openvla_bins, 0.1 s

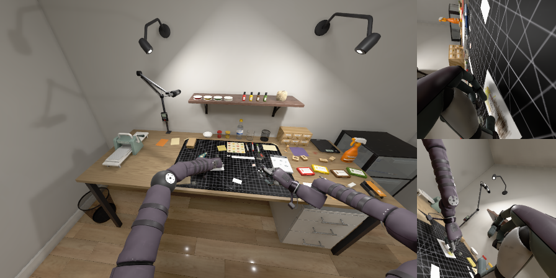R 310 217 806, -48 13 87, -52 -84 -16, 27, tips 15 12 122, 15 72 122, 6 35 80, -8 32 70, -22 32 63. L 57 211 1117, -3 19 98, -100 3 -4, 17, tips 15 -17 122, 16 -64 122, 7 -35 78, -8 -32 69, -22 -32 61. Camera 792, 0 -84 -54

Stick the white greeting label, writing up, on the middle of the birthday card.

128 128 128 128 128 128 59 128 128 128 128 128 128 128 128 128 128 128 128 128 128 128 128 130 129 128 128 128 34 128 128 128 128 128 128 128 128 130 128 128 129 128 128 129
